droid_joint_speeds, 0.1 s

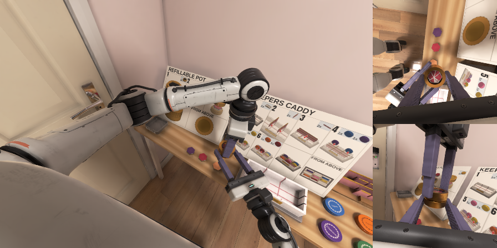R joints -4 23 -36 106 -61 4 -104, 471 10 127, 73 68 -1, 68 -73 0, 59. L joints 72 10 -70 84 70 -104 164, 467 7 163, 0 0 -100, 100 9 0, 59. Torso joints 382. Base. Camera 143 32 592, 63 27 -73, 40 -92 0

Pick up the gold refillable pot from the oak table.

[0.00, 0.00, 0.00, 0.00, 0.00, 0.00, 0.00, 0.64, 0.00, 0.00, 0.00, 0.00, 0.00, 0.00, 0.00, 0.42, 0.000, 0.000, 0.000, 0.00]
